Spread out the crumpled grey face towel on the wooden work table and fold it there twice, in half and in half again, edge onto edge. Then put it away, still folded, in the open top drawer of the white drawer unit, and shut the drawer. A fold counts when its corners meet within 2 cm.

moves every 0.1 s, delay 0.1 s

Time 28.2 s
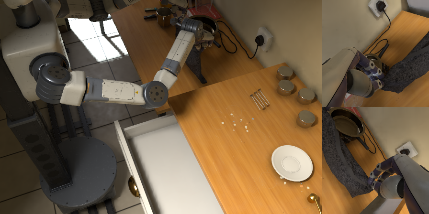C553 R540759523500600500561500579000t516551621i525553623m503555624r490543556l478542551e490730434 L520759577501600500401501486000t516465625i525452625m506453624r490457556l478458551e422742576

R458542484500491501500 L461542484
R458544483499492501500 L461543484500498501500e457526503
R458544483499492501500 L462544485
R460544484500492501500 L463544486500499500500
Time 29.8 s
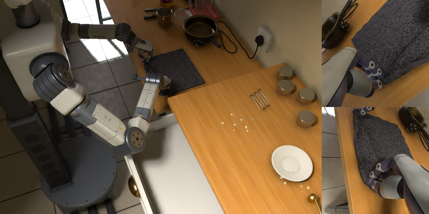C553 R496811505500600500532500595000t516552621i525553623m503555624r490543556l478542551e469759403 L479811561500600500402500480000t516465625i525452625m506453624r490457556l478458551e374768571

Rt504525484i495489495m502486492l500500501 Lt504461480i493517491m498514490r500500501
Rt501505496i497498499m502497497r500498504l500500503 Lt502479492i498501499m500500497r501502503l500501501
Rt499481502i500509501m502510500r500497508l501498507 Lt500502499i499487501m500484501r500502505l501501504
Rt497474503i500512501m500514501r500498505l501498504 Lt499512500i500485500m500481501r500502508l501502505
Rt496470504m501516502r500500503l500499502 Lt498516501i500481499m500480502l500501504
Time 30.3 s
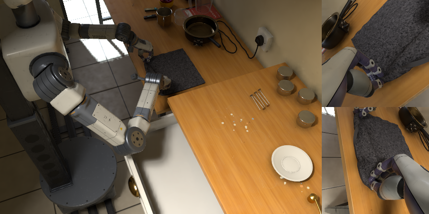C553 R496811505500600500532500595000t519550621i524559624m506556623r490541560l478541554e469759403 L479811561500600500402500480001t516463624i524446626m506448624r490459559l478459552e374768571

Rt498484502m500508502r500500502l500500502 Lt499511500i499488499m500489500r500500504
Rt500495500m500502500 Lt500503500i499495500m500497500r500500502l500500502
Rt500501500m500499500r500500502
Rr500500502l500500501 Ll500500502
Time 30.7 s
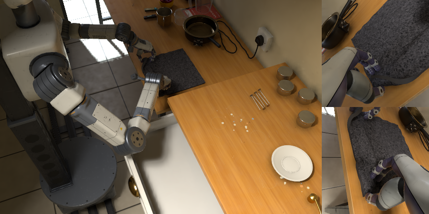C553 R496811505500600500532500595032t515523624i524569625m506570625r490540564l478540558e469759403 L479811561500600500402500480032t515477624i523430625m506430625r490460566l478460557e374768571

hold
Ll501500501
Rl501499501
Ll501501501
hold
R500493500 L499494500
R499481499500501500500 L498482500
R499474499500504500500 L498474500500502500500
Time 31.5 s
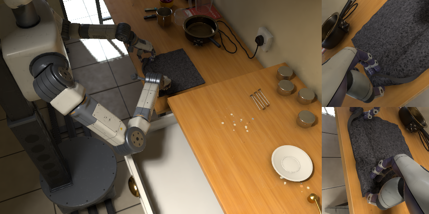C553 R496810505500600500532500595030t515524624i524569625m506570625r490540566l479539560e470759402 L479810561500600500402500480031t515476624i523430625m506430625r490460566l479461560e374767572

R499477499500510500500 L499476500500504500500
R500484500500514500500 L500484500500505500500
R501488501500514500500 L501489500500504500500
R502490501500513500500 L502490500500504500500
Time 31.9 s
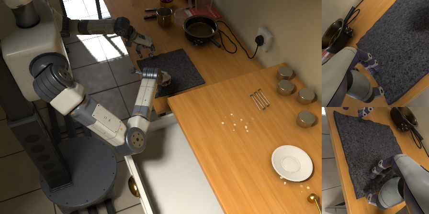C553 R496802505500600500541500591030t515524624i524569625m506570625r490540566l479539560e469759402 L479802561500600500401501483031t515476624i523430625m506430625r490460566l479461560e374765574

R501492501500511500500 L502491501500503500500
R500493501500508500500 L501493501500503500500
hold
L500499500
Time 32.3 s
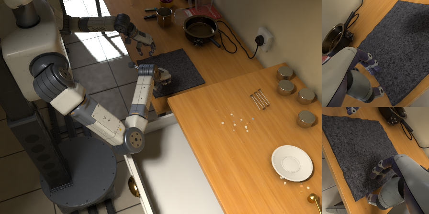C553 R496799505500600500555500583030t515524624i524569625m506570625r490540566l479539560e468761404 L479798561501600500401501488031t515476624i523430625m506430625r490460566l479461560e375764576

hold
hold
R516501506500503500500 L514501507500499500500
R533502513500507500500 L529502514500498500500
R549503519500511500500 L543503520500498500500
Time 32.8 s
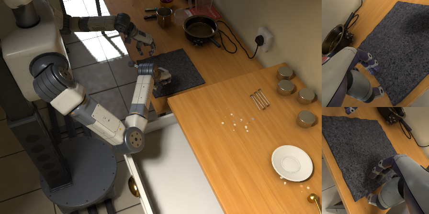C553 R497799506500600500556500583030t515524624i524569625m506570625r490540566l479539560e468761405 L480798562501600500401501488031t515476624i523430625m506430625r490460566l479461560e376764576

R553505522500512500500 L548504522500497500500
R556504522500513500500 L549504523500497500500
R555503522500512500500e514486540 L549503523500497500500
R556503522500513499500e514482542 L549503524500497500500
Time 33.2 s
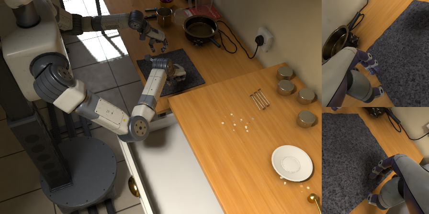C553 R519800515499600500569501572030t515524624i524569625m506570625r490540566l479539560e474757422 L500800571500600500401500484031t515476624i523430625m506430625r490460566l479461560e396761573

R556503522500513499500 L549503524
R553503521500512499500 L546503522501497499500
R549502519500511499500 L543503520
R541502517500509499500 L537502517501498499500
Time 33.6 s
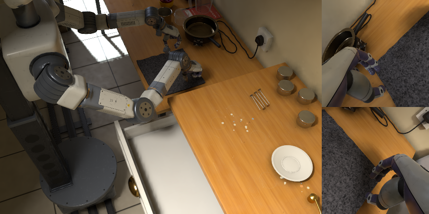C553 R537801522499600500579501562030t515524624i524569625m506570625r490540566l479539560e477751435 L516801579500600500402499481031t515476624i523430625m506430625r490460566l479461560e410757571

R534502514500508499500 L530502514500498499500
R521501509 L518501509
hold
hold
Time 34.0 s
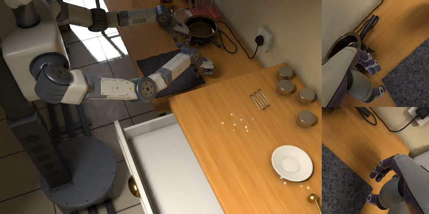C553 R551802527499600500584501554030t515524624i524569625m506570625r490540566l479539560e479741451 L528802584500600499402500479031t515476624i523430625m506430625r490460566l479461560e423750567

L499500499501500500500
hold
L500501500
R501505499 L500505500
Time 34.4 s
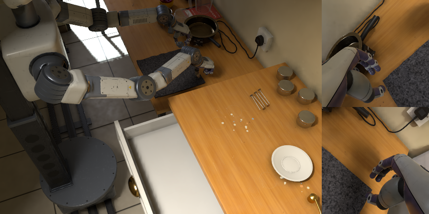C553 R551802527499600500585501553030t515524624i524569625m506570625r490540566l479539560e479741451 L528802584500600500402500479031t515476624i523430625m506430625r490460566l479461560e423750567

R502513497 L501512498
R503520496e500497505 L502520497500499500500
R504523497e499493508 L503523496
R504521498e499492511 L502522498
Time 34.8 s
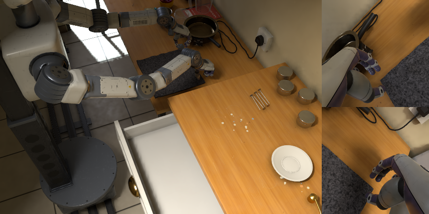C553 R551806527499600500585501553030t515524624i524569625m506570625r490540566l479539560e479741452 L528806584500600500402500479031t515476624i523430625m506430625r490460566l479461560e424750565

R502518499e496492513 L500518499
R500512499e497495510 L500512500
R500505500
Rt501501500 L500503500
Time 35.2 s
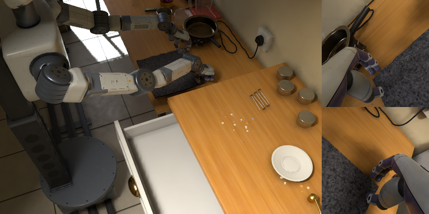C553 R552812526500600500584500554031t514523624i524569625m506570625r490540566l479539560e478738456 L529812583500600500402501478031t515476624i523430625m506430625r490460566l479461560e425751563

hold
hold
Rt501505500i500495500m500495500 Lt501495500i500505500m500505500
L500504500
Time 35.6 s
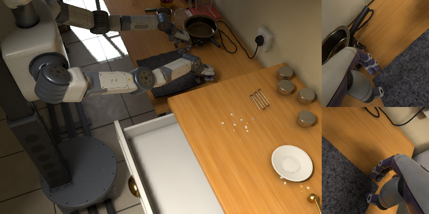C553 R552812526499600500585501553030t515524624i524569625m506569625r490540566l479539560e478737457 L529812583501600500402501478030t514476624i523431625m506431625r490460566l479461560e425750563

Rt500505500i500495500m500495500 Li500505500m500505500
R501505500t500505500i500495500m500495500 Lt500495500i500505500m500505500
Rt500505500i500495500m500495500 L500505501i500505500m500505500
Rt500506500i500494500m500495500 Lt500495500i500505500m500505500
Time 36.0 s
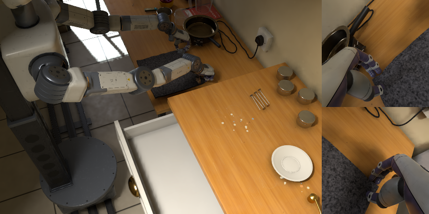C553 R552812526499600500584501554020t515527625i524562626m506562625r490540566l479539560e478737457 L528812583500600500402501478020t514472625i523437626m506438625r490460566l479461560e426750563

Rt500501500i499494500m500495500 Lt501494500i500506500m500505500
Ri499494500m500495500 Lt500494500i500506500m500505500
Ri500494500m500494500 Lt500498500i500506500m500505500
Ri500494500m500494500 L500505501i500506499m500506499
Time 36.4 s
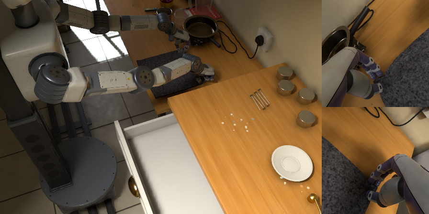C553 R552812526500600500584500554011t515528625i524554626m506555626r490540566l479539560e478737458 L529812583501600500402501478011t515469625i524445626m506443626r490460566l479461560e426750563

Ri500493499m500494500 Li500507499m500506499
Ri500494498m500494499 Li500506499m500506499
R500505499t501511498i499495498m500496498 Li500505499m500505500
Rt503527491i496490496m499490494r500500498l500501498 Lm500505500
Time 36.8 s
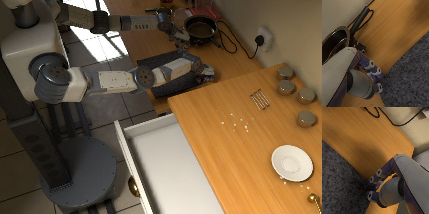C553 R552812526500600500584500554004t514528625i524546624m506549625r490540566l479539560e478737458 L529812583501600500402501478005t514470625i524450626m506449625r490460566l479461560e426750563

Rt505541482i495486493m498485490r500500497l500500497 Lt501488497i498504498m499504498
Rt506543478i494483490m497483489l501500497 Lt503471490i495512495m499510494r500499498l500500498
Rr500500497l501500498 Lt506459480i493518491m498515489r500500497
Ri494482490r500500497l501501498 Lt507458478i493521489m497516489r500500497l501500497
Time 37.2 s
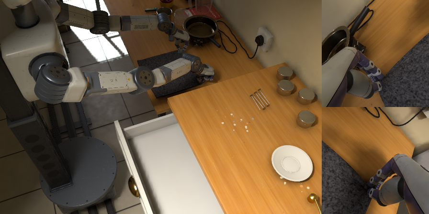C553 R552813526499600500585500553000t515534624i523546624m506546623r490540563l479539557e478737458 L529812583501600500402501478000t514465624i522451625m508452624r490460565l479461559e425750563

Rm498483489r500500497l500500498 Li494521489m496517489r500500497
Rr500500497l500500498 Lt506460478r500500497l501499497
R498499498t506541478r500500497l500500498 L497500501t505470482i493516491r500500497
R493489496m498483489l500501498 L491490499r500500497l500500498
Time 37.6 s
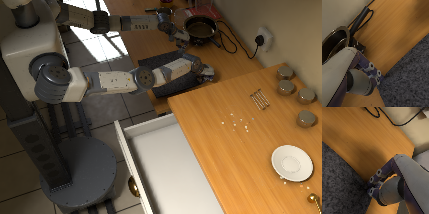C553 R552813526500600500585500553000t515535624i523546624m506546624r490540560l479540554e478737458 L529812583501600500402501478000t515453621i523455624m505458621r490460561l479460555e425750563

R487480495r500501498l500501498e512513458 L486480497r500499497l500500498
R479469492 L478469493m498512493l500500498
R469463490r499501499l500501499 L470462489r500499498l500499498
R462462487r499501499 L462463487i492517491
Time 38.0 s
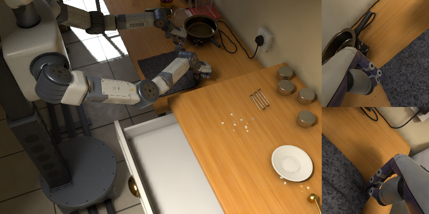C553 R547804524500600500585500553000t515535624i523546624m506546624r491541557l479541552e481742444 L523804581501600501402501478000t515451620i524455624m505462619r490459558l479460553e418754567

R456467485l500501499 L457467485r499499498l500499499
R452477483r500501499 L452477484t502487495i497506497m500497501r499499499l500499499
R448486482r500501499 L448486482t502487494i497505497r500499500l500500501e454510515
R447498482r500502499 L447498482t503483491i496508495m500499499r500499501e452509512
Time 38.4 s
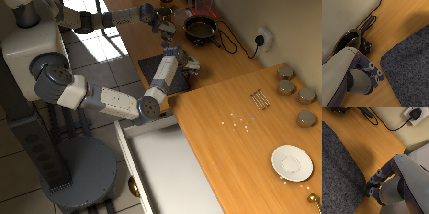C553 R528793517500600500585500553000t515535624i523546624m506546624r490542556l478542551e482748424 L504792575501600501402501478000t515450621i525453625m505461619r490458557l478459551e398760574

R448509483 L447509481t504477486i494514493m500504497r500499499l500499499
R451519484e486517476 L451519483t502485491i496510495m500501500r500499498l500499498
R455525485 L455526484t501493496i498506498m499498503
R463527488 L463528487t499502500i499501500m499494505r500499498l500499498
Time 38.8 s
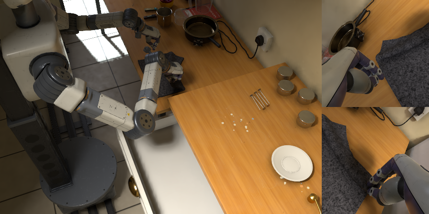C553 R511797512500600500585500553000t515535624i523546624m506546624r490543556l478542551e478753417 L487797569501600501402501478000t515449620i525453624m505460619r490457556l478458551e384763576

R471528490 L471528489t498509502i500497501m500491506
R478526493500499500500 L478526493r500500501l501500501
R484522495 L485522495t497508502i500499500r500501503l501502503
R491515497 L491515497i501499500m499490506r500501504l501502504
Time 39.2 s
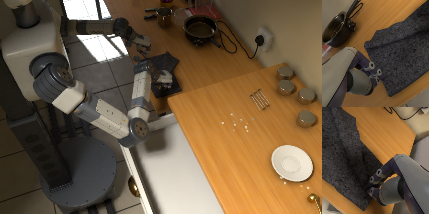C553 R499808508500600500584500554000t515535624i523546624m506546624r490543556l478542551e471759411 L476808565501600500402501478000t516452620i525451625m505461619r490457556l478458551e370765574

L496507498t496507501r500501503
Lt496508501i501498501r500501503l501501502
Li501497501
R500500500 Ll500500501
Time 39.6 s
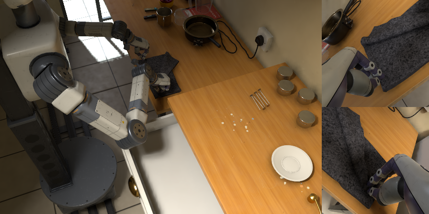C553 R498810508500600500584500554000t515535624i523546624m506546624r490543556l478542551e470760411 L475809564500600500402501478000t516453619i526451625m505461619r490459560l479460554e369766574

L502497500500501500500t495508501i502497501m498489507l500500501
L510489500500506500500t495514502i502492502m498483508r500500502l500500502
L520481500500512500500t495521503i502485503m497478507r500502503l501501503
L531476499500516500500t495522502i500482501m498477504r500502504l501502503
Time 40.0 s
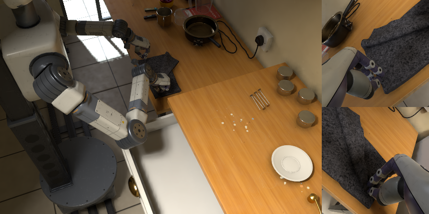C553 R498809508500600500584500554000t515535624i523546624m506546624r490543556l478542551e470760411 L477807564500600500402500483000t514461620i528445627m503450625r490459561l479460556e370765574

L536477498500518500500t499514501i499487500m500484500l500501503
L533484498500519500500t501506501i498492499r500500502
L526492498500519500500i498498498m502496499
L522498499499519500500t502499502m502499500r500499501
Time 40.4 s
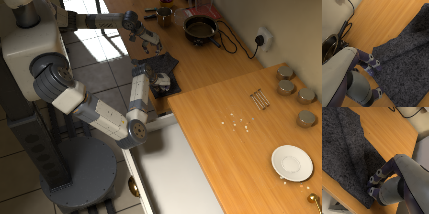C553 R498810508500600500584500554000t515535624i523546624m506546624r490543556l478542551e470760411 L489800563500600501400500506033t512478622i527429628m503431626r490461565l479461559e383761579

L522500498499519500500i499501499m502500500
L524501498500518500500i499500500
L526502498500518500500t501499500i499500500
L527503498500519499500t501499500m501500500
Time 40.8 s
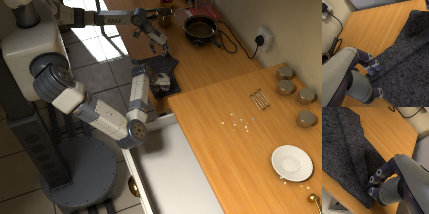C553 R498810508500600500584500554000t515535624i523546624m506546624r490543556l478542551e470760411 L499800563500600500406500533032t513477624i525430626m505430626r490460566l479461559e396756580

L527503498500519499500
L527503497500519500500i499501499
L526502498500518500500
L525502498500517500500t501499501
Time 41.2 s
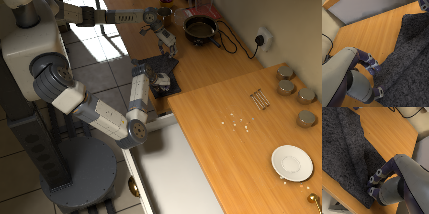C553 R498809508500600500584500554000t515535624i523546624m506546624r490543556l478542551e470760411 L508801562500600500415500553031t514476624i524431626m506430626r490460566l479461559e406753577

L522503498500515500500
L519502498500513499500
L514501499500510499500
L508500499500506500500
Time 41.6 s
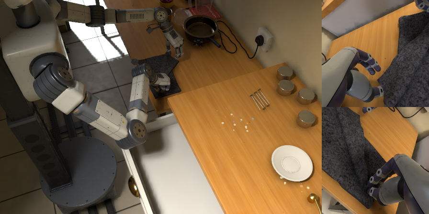C553 R498810508500600500584500554000t515535624i523546624m506546624r490543556l478542551e470760411 L516802561500600500427500568030t515475625i524431625m506430626r490460566l479461559e419748572

hold
hold
hold
L501509500500499499500
L501518500500498499500
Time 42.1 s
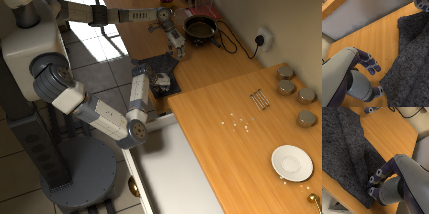C553 R498810508500600500584500554000t515535624i523546624m506546624r490543556l478542551e470760411 L517802561500600500430500571030t515475625i524431625m506430626r490460566l479461559e423747570

L501524500500497500500
L501524501
L501521500
L500516499500499500500
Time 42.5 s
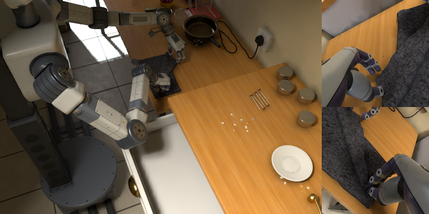C553 R498810508500600500584500554000t515535624i523546624m506546624r490543556l478542551e470760411 L518809561500600500428500569030t515475625i524431625m506430626r490460566l479461559e424748568

L500509500
hold
hold
R501501500
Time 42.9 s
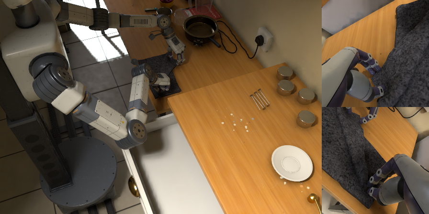C553 R498809508500600500584500554000t515535624i523546624m506546624r490543556l478542551e470760411 L518812561500600500427501568030t515475625i524431625m506430626r490460566l479461559e425749566

hold
Lt500494500i500504501m500506500
hold
Li500505500m500506500
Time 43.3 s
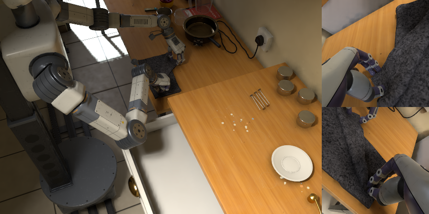C553 R498809507500600500584500554000t515535624i523546624m506546624r490543556l478542551e470760411 L518812561500600500427500568027t515475625i524433626m506433626r490460566l479461559e425749566

Lt500493499i500508499m500506499
Lm500506499
Lt500494500i500506500m500506500
Lt500495500i500505500m500505500
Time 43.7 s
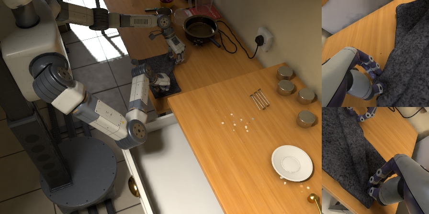C553 R498809507500600500584500554000t515535624i523546624m506546624r490543556l478542551e470760411 L518812561500600500427500568014t515470624i524441625m506441625r490460566l479461559e425749566

Lt500499500i500505500m500505500
Li500506500m500505500
Li500506500m500505500
Li500506500m500506500
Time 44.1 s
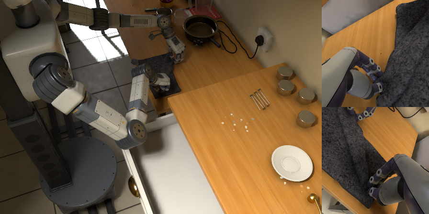C553 R498809507500600500584500554000t515535624i523546624m506546624r490543556l478542551e470760410 L518812561500600500427500568007t515469625i524447626m506447626r490460566l479461559e425749566

Li500506499m500506500
Lt501489497i498506498m500504497
Lt503473491i496512495m499511493r500500498l500499498
Lt505460481i494517491m498517488r500500497l501500497
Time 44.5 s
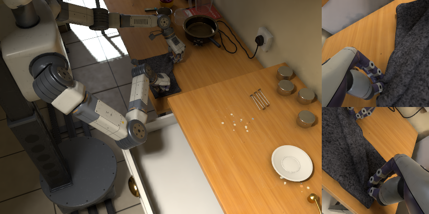C553 R498809507500600500584500554000t515535624i523546624m506546624r490543556l478542551e470760410 L518812561500600500427500568001t515467624i524452625m507451625r490460565l478461559e425749566

Lt506458478i493519490m497518488l501499497
Lt506458478i492519490m496519488r500500497l501499498
Li493520489r500500497l500500498
Ll500500498
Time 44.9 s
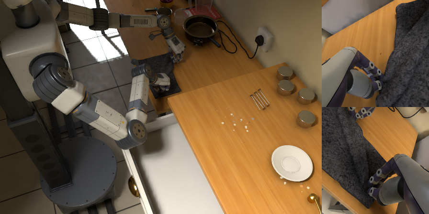C553 R498809507500600500584500554000t515535624i523546624m506546624r490543556l478542551e470760411 L518812561500600500427500568000t515465624i524452625m506451625r491460562l479460556e425749566

Lt506458477i492520489m497520487r499500497l500500498
Ll500499498
L499502500r500499497l500499498
L494492502500496500500r500499498l500499498
L488479504500492500500
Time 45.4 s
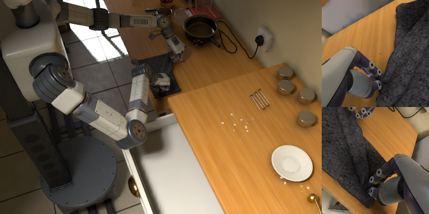C553 R498809507500600500584500554000t515535624i523546624m506546624r490543556l478542551e470760410 L518812561501600500427501568000t515465624i524453625m506452625r490460558l478459553e424749566

L480470506500487500500r500499499l500499499
L474467506500485500500
L471475505500483500500r500499499
L472482504500481500500r499499499e461504521
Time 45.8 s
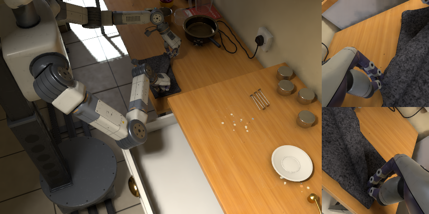C553 R498809508500600500584500554000t515535624i523546624m506546624r490543556l478542551e470760410 L512803563500600500418500557000t514465624i524453625m506452625r490458557l478458551e412752575

L472489503499480500500
L471491503499479500500r500499500
L470495502499480501500
R499500500 L470498502500479501500
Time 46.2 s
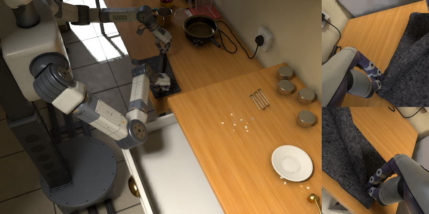C553 R498810508500600500584500554000t515535624i523546624m506546624r490543556l478542551e470760410 L501798564501600500406501535000t514464624i524453625m506452625r490458556l478458551e397754581

L471503502500480500500
R499500499 L472507501500479500500
R499500499 L473511501500480500500
L475513500500480500500
